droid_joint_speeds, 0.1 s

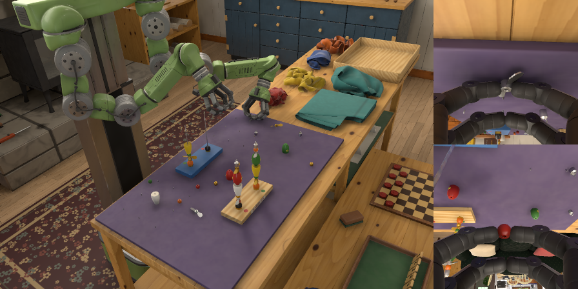R joints -54 -10 64 77 15 -127 -9, 466 120 1003, 63 4 -78, -6 100 0, 10, tips 19 -14 130, 18 12 131, -18 7 130, -18 -7 130. L joints 44 -1 67 25 97 -156 -149, 421 366 824, 0 -63 -78, 100 1 0, 8, tips 19 12 130, 18 -12 131, -18 -7 130, -18 7 130. Torso joints 669. Base. Camera 1180 -847 1679, -52 64 -57, 81 59 -7

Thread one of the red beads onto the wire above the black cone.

[-0.09, -0.50, 0.61, 0.19, 0.28, -0.87, 0.67, 1.00, 0.000, 0.000, 0.000, 0.000, 0.000, 0.000, 0.000, 0.000, 0.000, 0.000, 0.000, 0.000, 0.00, 0.01, -0.01, 0.00, 0.00, 0.00, 0.00, 1.00, 0.000, 0.000, 0.000, 0.000, 0.000, 0.000, 0.000, 0.000, 0.000, 0.000, 0.000, 0.000, 0.000, 0.000, 0.000, 0.00]
